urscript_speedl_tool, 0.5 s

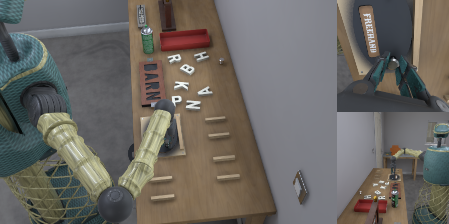R -65 1409 1005, 0 100 1, 96 1 -27, 26. Camera 1470, -3 77 64, 100 4 0

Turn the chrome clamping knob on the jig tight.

speedl(in_tool([-0.001, 0.000, 0.000, 0.00, -0.02, 1.93]), a=5)
rq_move(254)
